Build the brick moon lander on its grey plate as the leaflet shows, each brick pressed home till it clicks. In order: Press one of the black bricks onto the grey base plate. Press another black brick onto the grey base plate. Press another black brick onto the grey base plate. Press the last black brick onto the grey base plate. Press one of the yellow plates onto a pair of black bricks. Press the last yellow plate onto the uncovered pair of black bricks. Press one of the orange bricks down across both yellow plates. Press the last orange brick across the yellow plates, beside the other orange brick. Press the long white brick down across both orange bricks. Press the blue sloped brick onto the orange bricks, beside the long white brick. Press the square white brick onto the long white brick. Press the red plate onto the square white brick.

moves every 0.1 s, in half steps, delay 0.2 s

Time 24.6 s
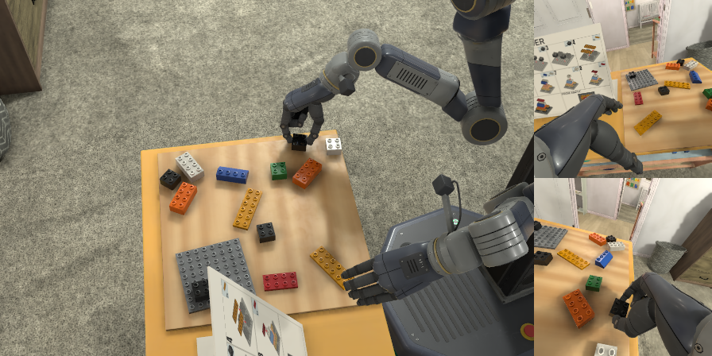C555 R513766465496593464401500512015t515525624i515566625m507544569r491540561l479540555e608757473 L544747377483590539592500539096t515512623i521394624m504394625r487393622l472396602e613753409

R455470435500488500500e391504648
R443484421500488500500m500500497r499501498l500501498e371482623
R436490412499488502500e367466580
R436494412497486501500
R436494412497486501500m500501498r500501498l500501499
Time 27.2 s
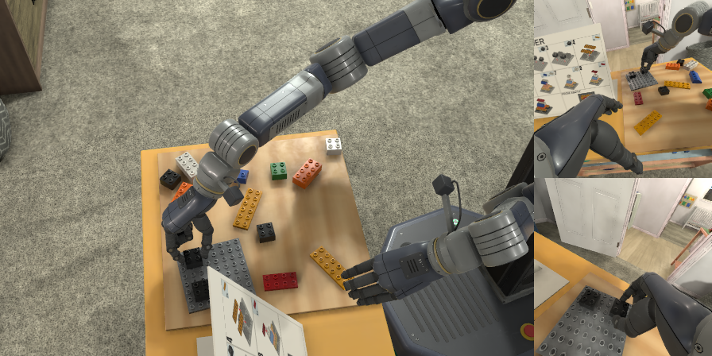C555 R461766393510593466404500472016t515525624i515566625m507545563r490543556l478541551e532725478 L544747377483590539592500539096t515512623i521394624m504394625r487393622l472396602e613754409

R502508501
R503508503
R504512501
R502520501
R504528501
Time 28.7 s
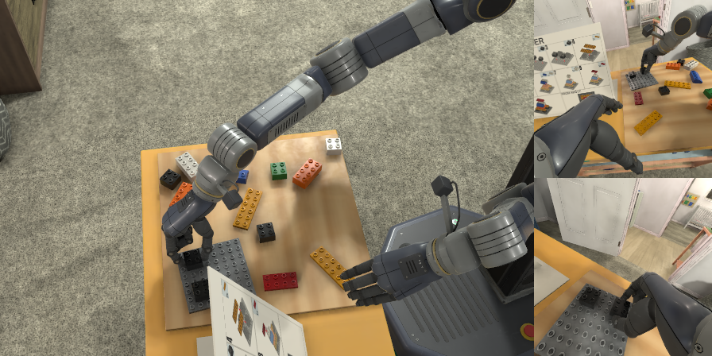C555 R461767393511593466404501471016t515525624i515566625m507545562r490543556l478541551e533726477 L544747377484590539592500539096t515512623i521394624m504394625r487393622l472396602e613754409

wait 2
R502498501
hold
R504500501499502502500
R504502500497502503500
R503506499
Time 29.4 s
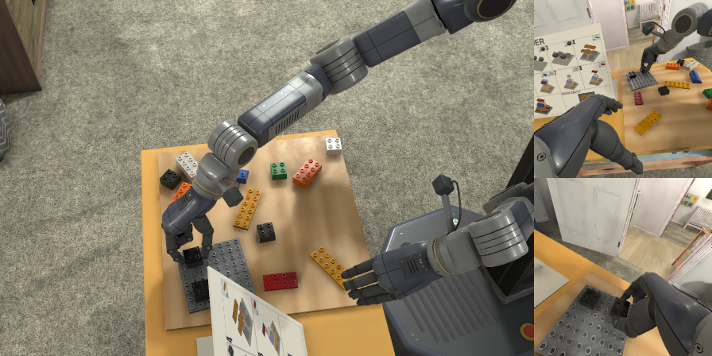C555 R461766393510593466404500472016t515525624i515566625m507545562r490543556l478541551e533726478 L544747377483590539592500539096t515512623i521394624m504394625r487393622l472396602e613754409

R502510501499500502500t502515497
R502510501
R502508501
R503512499
R504520501
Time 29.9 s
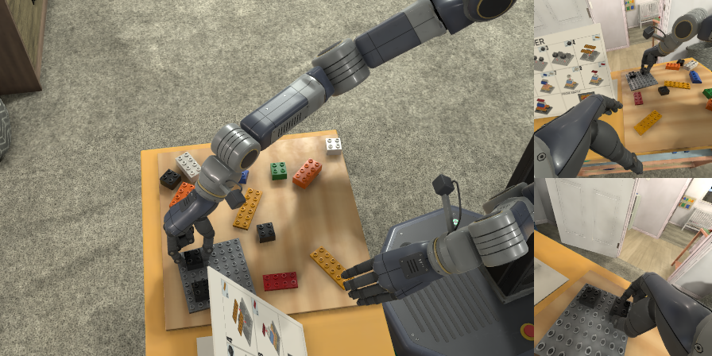C555 R461769393509593465404499472016t516525624i515566625m507545562r490543556l478541551e534727478 L544747377483590539592500539096t515512623i521394624m504394625r487393622l472396602e613754409

R504528501
R504536501
R504538501
hold
hold
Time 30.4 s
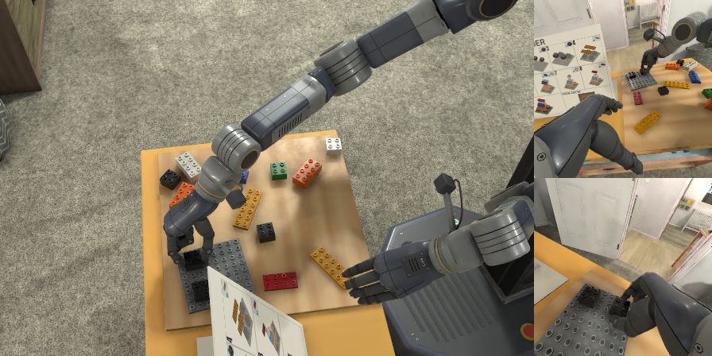C555 R461769393508593463404497472016t518525624i515566625m507545562r490543556l478541551e534727478 L545747378483590539592500539096t515512623i521394624m504394625r487393622l472396602e613753409

R504520500
R504504500e498496506
R504496500
R506490502
hold
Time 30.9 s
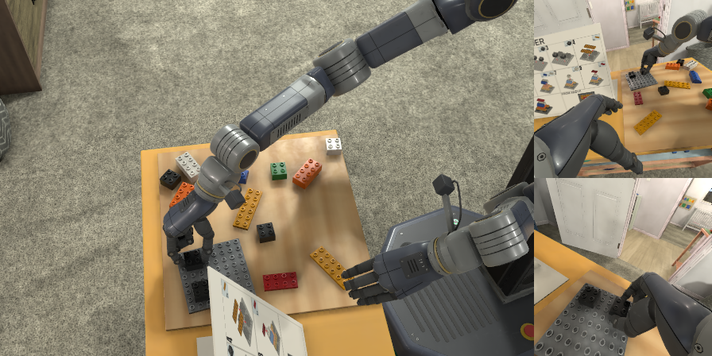C555 R461769393509593464404499472016t517524624i515565625m507545562r490543556l478541551e533726478 L544747377484590539592500539096t515512623i521394624m504394625r487393622l472396602e613754409

hold
R503496499
hold
hold
hold
R502498501499496502500
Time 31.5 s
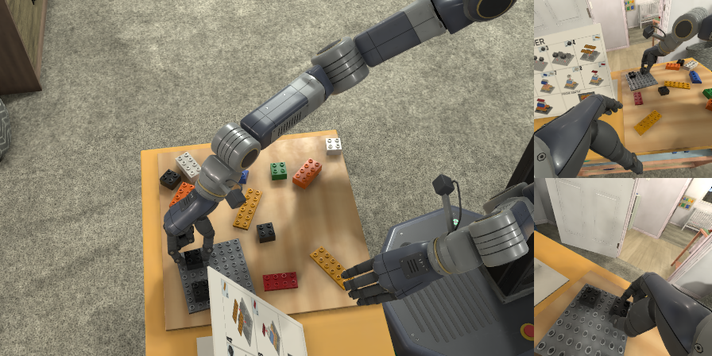C555 R461768393509593465404499472016t517525624i515566625m507545562r490543556l478541551e533726479 L544747377483590539592500539096t515512623i521394624m504394625r487393622l472396602e613753409

R500500500499492502500
R500502500500494500500
R502502501
R502502501
R502506501
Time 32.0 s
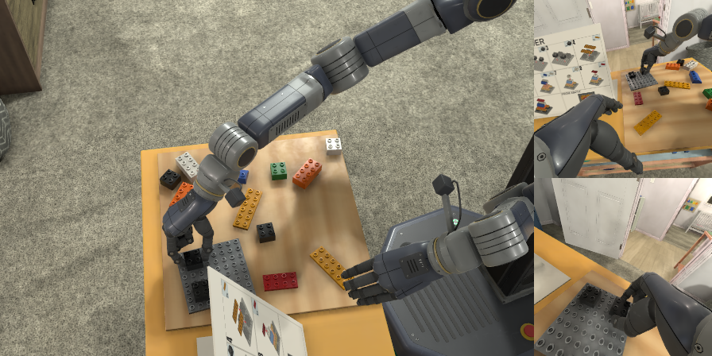C555 R461768393510593465405498468016t517525624i515566625m507545562r490543556l478541551e533726479 L544747377483590539592500539096t515512623i521394624m504394625r487393622l472396602e613753409

R502512501
R504518501
R504528501
R504536501
R504538501
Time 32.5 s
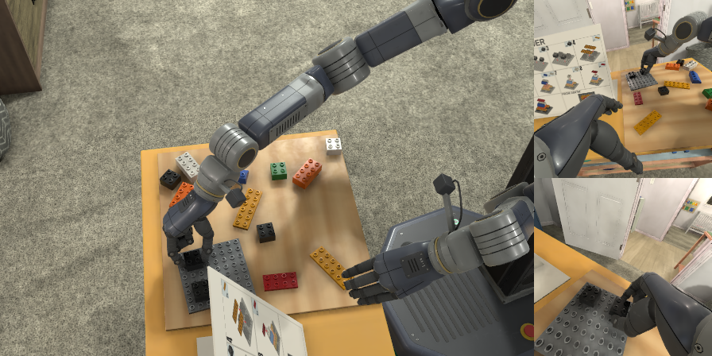C555 R461769393509593464405497468016t518525624i515566625m507545562r490543556l478541551e534727478 L545747378483590539592500539096t515512623i521394624m504394625r487393622l472396602e613753409

hold
hold
hold
R504520500504500500500
R504504500
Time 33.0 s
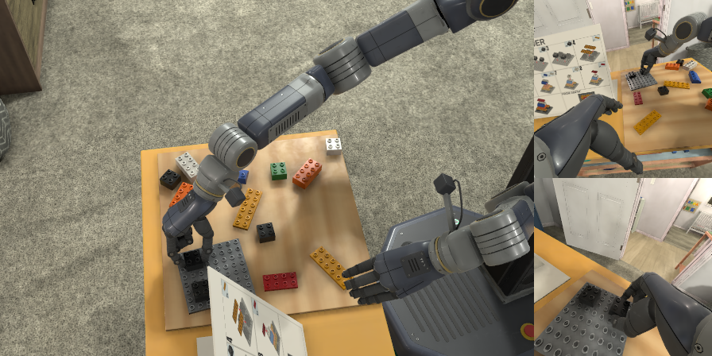C555 R461769393510593463405497468016t518524624i515565625m507545562r490543556l478541551e533726478 L545747378483590539592500539096t515512623i521394624m504394625r487393622l472396602e613753409

R504494500
R504490501
hold
R504494501
hold
